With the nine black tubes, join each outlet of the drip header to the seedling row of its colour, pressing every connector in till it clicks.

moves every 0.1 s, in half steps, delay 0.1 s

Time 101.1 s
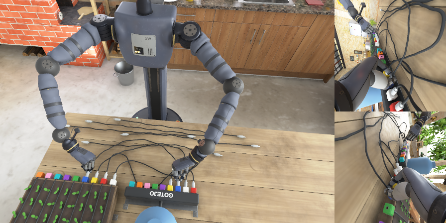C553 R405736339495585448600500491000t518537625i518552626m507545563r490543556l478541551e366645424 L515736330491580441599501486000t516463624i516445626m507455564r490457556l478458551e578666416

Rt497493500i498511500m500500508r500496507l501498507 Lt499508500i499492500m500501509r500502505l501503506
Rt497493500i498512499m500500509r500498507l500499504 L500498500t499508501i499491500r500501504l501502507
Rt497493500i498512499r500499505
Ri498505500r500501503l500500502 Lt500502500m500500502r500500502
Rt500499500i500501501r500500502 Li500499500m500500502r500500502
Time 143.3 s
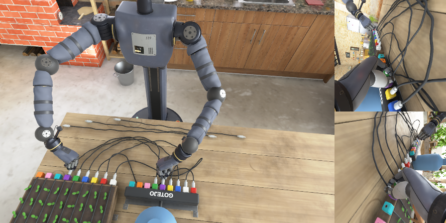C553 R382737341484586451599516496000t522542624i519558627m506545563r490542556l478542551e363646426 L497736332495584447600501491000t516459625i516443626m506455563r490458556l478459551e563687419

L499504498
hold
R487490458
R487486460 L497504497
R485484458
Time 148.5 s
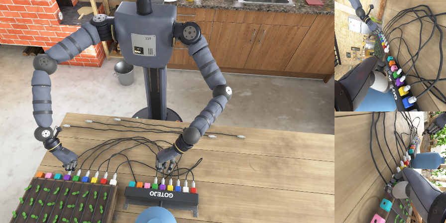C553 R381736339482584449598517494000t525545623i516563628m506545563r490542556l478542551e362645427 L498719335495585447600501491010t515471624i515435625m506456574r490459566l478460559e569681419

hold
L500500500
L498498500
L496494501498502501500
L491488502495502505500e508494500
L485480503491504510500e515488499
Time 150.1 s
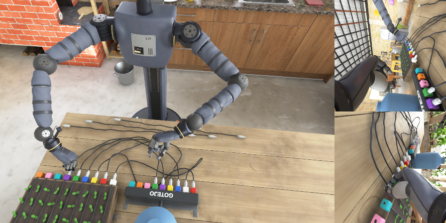C553 R381736339482584449598517494000t525545623i516563628m506545563r490542556l478542551e362645427 L488695342465561429592538488010t515471624i515435625m506456574r490459566l478460559e586665423

L563482513505460524500e545454537
L581496515510452521500e541460543
L599514517515446516500e539458544
L614528523519440508500e538458548
L626542532522436501500e534462549
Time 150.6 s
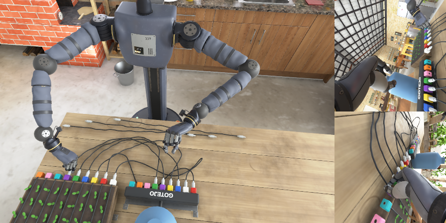C553 R381736339482584449598517493000t525545623i516563628m506545563r490542556l478542551e362645427 L510693346485561422577556530010t515471624i515435625m506456574r490459566l478460559e600650436

L633552548526436496500e529464550
L635556563529438490500e525468551
L630558578532440487500e523472551
L619556590535444483500e518476545
L605550597535450483500e515480542
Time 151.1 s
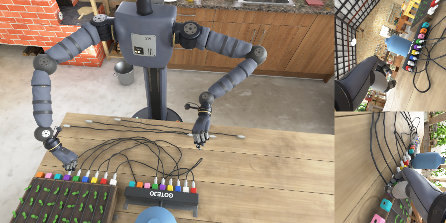C553 R381736339482584449598517494000t525545623i516563628m506545563r490542556l478542551e362645427 L544706361526576441552541575010t515471624i515435625m506456574r490459566l478460559e605643447

L588542597533458483500
L573534593530464485500
L556526583527470488500
L540518567523478491500
L526512547516486492500
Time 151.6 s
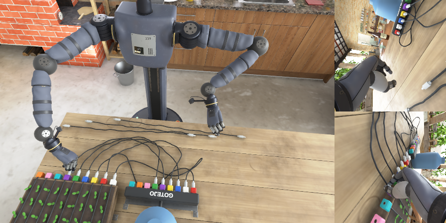C553 R381736339482584449598517494000t525545623i516563628m506545563r490542556l478542551e362645427 L568717387552583479522510597010t515471624i515435625m506456574r490459566l478460559e608639458

L514506526510492494500
hold
L500500500
hold
hold
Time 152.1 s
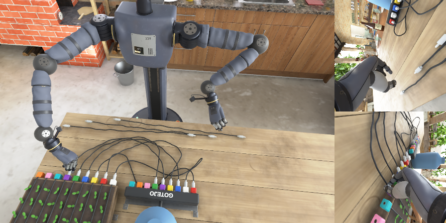C553 R381736339482584449598517494000t525545623i516563628m506545563r490542556l478542551e362645427 L571718394557582490516502599010t515471624i515435625m506456574r490459566l478460559e609638459

hold
R499496498t493510497r499501500 L500502500
R498496500t492504498i501482494m500500502r500500501l500499501 L500506500
Rt490493500i500493497m500498504r500499506l501499503 L500508500
R498494500t490486501i500500498m500499509l501498507 L500508500
R497478503t490485501i500501498r500498508l500499505 L500506500
R498462508t491487501i500501498m500500505r500499505l500499502 L500506500
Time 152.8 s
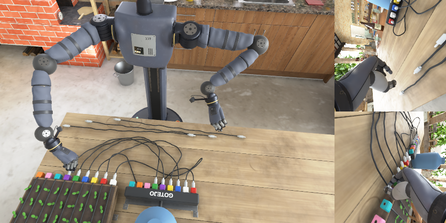C553 R381736340482584449598517494000t521539624i515564627m507543568r490541561l479540554e362645427 L572720394557582490516502599010t515471624i515435625m506456574r490459566l478460559e609639458

R500454518497506497500t498495500m500500502r500499503l500500502e467468527 L500508500
R502454527491514494500t500499500m500500502r500500501 L500508502
R502460537486522490500t502502500i500500501 L500508502
R504470546484528488500l500500501 L500508500
R504480552482530488500 L500510500
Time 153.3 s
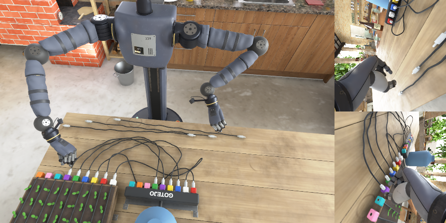C553 R381725345480581445598513483011t514528624i515565625m507543574r490540566l478540558e353636436 L572722394557582489516502599010t515471624i515435625m506456574r490459566l478460559e608639457

R504488554480532489500 L500510500
R503498556482532490500l501499501 L500510500
R505504557481532492500 L500510500
R506506555483532494500e473536555 L500512500
R504504554483534494500e474544558 L500512500
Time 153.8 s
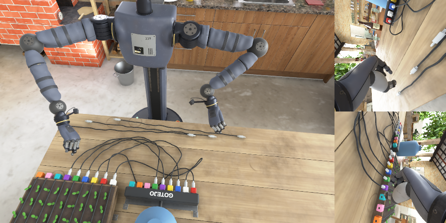C553 R382722359470574439589498454010t515529624i515564626m507543574r490540566l479539560e343634451 L572725394557582489516502599010t515471624i515435625m506456574r490459566l478460559e608640456

R501504556484536496500e483542545 L500512500
R504504554486536497500e491532529 L500512500
R505504550488536497500e497522512 L500512500
R503504548492536498500 L500512500
R504504546494538499500 L500512500
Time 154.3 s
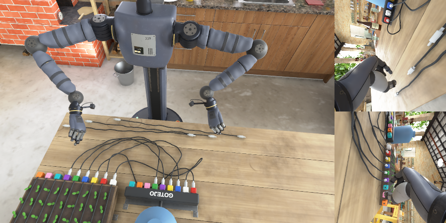C553 R382723374454567442569487429010t515529624i515564626m507543574r490540566l479539560e339644461 L572728394557582489516502599010t515471624i515435625m506456574r490459566l478460559e607642454

R504504546499538498500 L500510500
R503504548500538498500 L500510500
R503502548503538497500 L500510500
R504502554507538496500 L500510500
R503502558508536494500e510514484 L500510500
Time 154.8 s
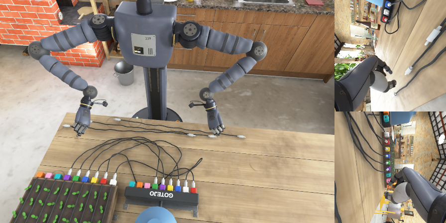C553 R383724387439568460541484410010t515529624i515564626m507543574r490540566l479539560e341650458 L572731394557582489516502599010t515471624i515435625m506456574r490459566l478460559e607643452

R503504566510536492500 L500508500
R502506572511536490500 L500508500
R503510577511534490500 L500508500
R503516575511532490500 L500508502
R504526563511530488500e507520497 L500506502
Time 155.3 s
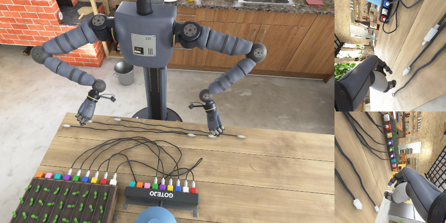C553 R383726407436576487508491401010t515529624i515564626m507543574r490540566l479539560e342654457 L572733394557582489516502599010t515471624i515435625m506456574r490459566l478460559e607645451

R503536548511528488500e508518494 L498506500
R501540529506520491500 L499508498501500502500
R501538515503510497500 L500508500
R499522506502504499500
R500506502
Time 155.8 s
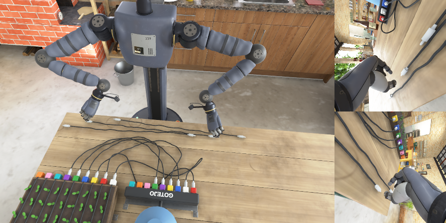C553 R384735419442581505487498401010t515529624i515564626m507543574r490540566l479539560e344660456 L571735394556582490516501599010t515471624i515435625m506456574r490459566l478460559e606645450

hold
hold
R500514498 L481506502499498498500
R499528498 L465514502
R498534500 L460526503
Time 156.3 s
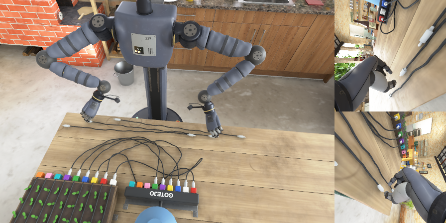C553 R384737419442581506487498401010t515529624i515564626m507543574r490540566l479539560e345661456 L569736395557582490515502599010t515471624i515435625m506456574r490459566l478460559e606646449

R500530500499500498500 L469532501499500498500
R502526500 L483534502
R500520500 L493528503
L500516502
R500504500
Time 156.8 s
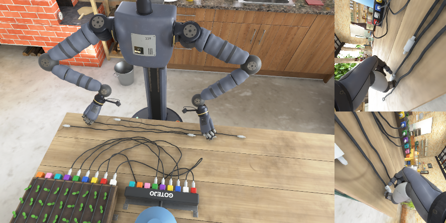C553 R384744419443582506487498401010t514530624i515564626m507543574r490540566l479539560e346664456 L563744395558581489515502599010t514471624i515435625m506456574r490459566l478460559e601654441

hold
hold
Rt501504500i500495500 Lt501496500i500504500
Ri501494500 Lt501495500i500505500
Rt501505500i501493500
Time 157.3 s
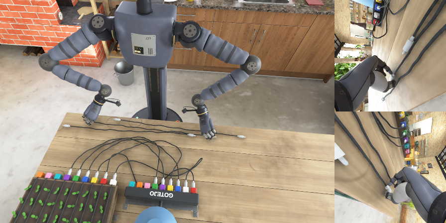C553 R384744419443582506487498401007t514532624i515563626m507543574r490540566l479539560e346665456 L563744395558581489515502599006t514468624i515438626m506456574r490459566l478460559e601654441

Rt501505500i501491499 Lt501495500i501506500
Ri501491499 Lt501495500i501506500
Rt501500500i501491499 Lt501497500i501507500
Rt501504498i501492497l500500499 L502504500t501497499i501505498
Rt501509497i502488495m500500497r500500497l500500498 Lt502492497i502509496m500500498r500500498l501500498
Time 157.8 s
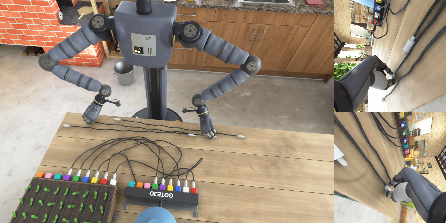C553 R384744418443582505487497401003t514533625i515559627m507543574r490540566l479539560e346665456 L563744395558581489515503599002t514466625i515440627m506456574r490459566l478460559e601654441

Rt501510497l501500497 Lt502491497i502510496m500500497r500500497
Ri502488496m500500497r500500497 Lt502490497m500500497l501500497
Rm500500497r500500497l501500497 Lm500500497r500500497
Rm500500497r500500497 Lm500500497r500500497l500500498
Rm500500497r500500497l500500498 Lm500500497l500500498
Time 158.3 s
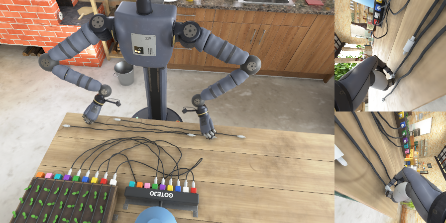C553 R384744418443582505487497401002t515534624i516558626m507544570r491540562l480539556e346665456 L564744395558581489515503599001t514465624i516441626m506456570r490460562l479460556e601655441

Rm500500497r500500497l500500498 Lm500500497r500500497l500500498
R499500504 L500500502
R501498502m500500497r499501498l500501498 L500498502m500500497r500500497l500499498
R502492500e499492494 L498492501
R505484497t501507499i501492498m500501498l500501499 L496484499t501492498m500500497r499499498l500499498
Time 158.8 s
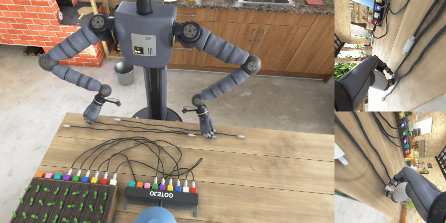C553 R385743419443582506487498401002t515534624i516558626m507544565r490540558l479540553e346664455 L563743395558581489515502599001t515465624i516441626m506456566r491460558l479459553e601654441

R506476491t501505499i501494498m500501500r500502500l500501500 L493476494t501495499i501506499l500499499
R510470484502498500500m500500501r500502501l500501501 L488468491500502500500m500500501r499498501l500500501
R509468479506488499500t501506498m500499502r500501502l500500502 L484460490502510500500m500500503r500499502
R509468478511478496500m500499502 L478454487502522500500i500506498r500500502l501501502
R507468479515472495500 L473454483500530500500
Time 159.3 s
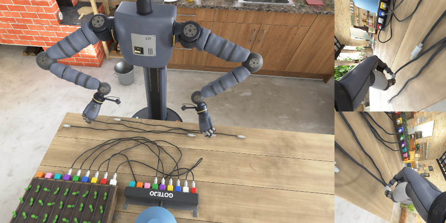C553 R386737415443582505493501400003t515533625i516558626m507544566r490542559l478541554e346661454 L560736393557581487520502598002t515465625i516441626m507456566r490458559l478459553e602652443

R507470481515468495500 L468458480500534500500
R503474478515466497500 L460468476502534500500
R500476473517466498500e485458513 L455476473501534502500
R497480469517466498500e488458509 L450488470501536502500e497492487
R495482468516466500500 L448496469500536500500
